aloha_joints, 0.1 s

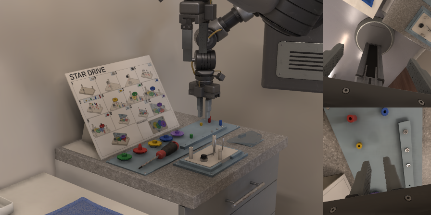R joints 80 60 -118 84 -53 -1 41, 455 -522 56, -1 0 -100, -96 29 1, 23. L joints 119 5 -86 133 -74 25 -137, 315 37 394, 0 0 -100, 0 -100 0, 110. Torso joints 925. Camera -27 1119 593, 35 -89 -29, -93 -37 0
[2.071, 0.084, -1.503, 2.326, -1.287, 0.428, -2.390, 1.00, 1.398, 1.047, -2.067, 1.458, -0.923, -0.012, 0.721, 0.20, 0.925]

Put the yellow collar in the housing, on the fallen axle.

[2.070, 0.084, -1.503, 2.328, -1.287, 0.427, -2.388, 1.00, 1.364, 1.005, -2.087, 1.286, -0.877, 0.071, 0.632, 0.20, 0.925]
